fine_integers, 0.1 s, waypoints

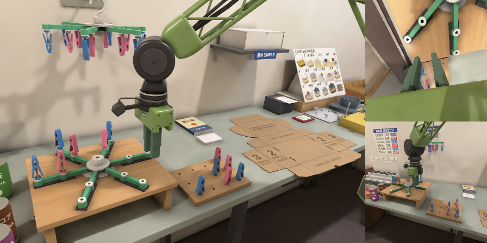R 872 139 150, 1 0 -100, 63 -77 0, 25. Base. Camera 751 712 497, 8 -92 -40, -99 -11 7
87197,13876,15027,29579,10553,157,2484,0,0,0

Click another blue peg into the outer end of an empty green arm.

83725,12752,14200,29609,10462,-19,2484,1,4,-2
